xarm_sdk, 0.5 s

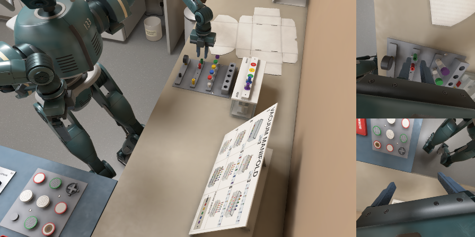R 300 -208 308, 0 -1 -100, -74 68 -1, 110. L 286 503 71, 0 -1 -100, 94 35 -1, 25. Base. Camera 908 -399 992, -41 46 -79, 78 62 -4
right.set_servo_cartesian([300.2, -207.6, 307.8, -179.7, -0.4, -132.6])
right.set_gripper_position(850)
left.set_servo_cartesian([286.3, 503.4, 70.8, -179.6, 0.4, 110.6])
left.set_gripper_position(190)
base.move(0.0, 0.0, 0.0)

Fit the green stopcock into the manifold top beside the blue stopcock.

right.set_servo_cartesian([300.3, -207.6, 307.8, -179.7, -0.4, -132.6])
left.set_servo_cartesian([285.8, 502.3, 46.6, -179.6, 0.4, 110.6])
